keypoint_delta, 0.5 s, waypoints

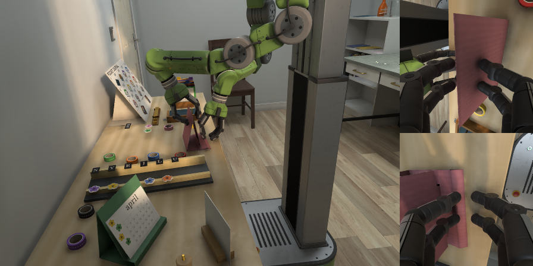R 2 485 1088, -33 94 -5, 94 33 13, 12, tips 19 -14 146, 18 14 147, -18 14 147, -18 -18 148. L -61 392 1057, 42 90 6, -90 43 -12, 31, tips 18 24 146, 18 -23 147, -18 -23 146, -18 25 147. Base. Camera 503, -3 40 92, 100 7 0

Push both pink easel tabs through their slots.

R496502500496498501505501502t500500500i500503501m500503501r500500500 L530511469444507493460525495t500502500i500497500m500497500r500503500 B500500500
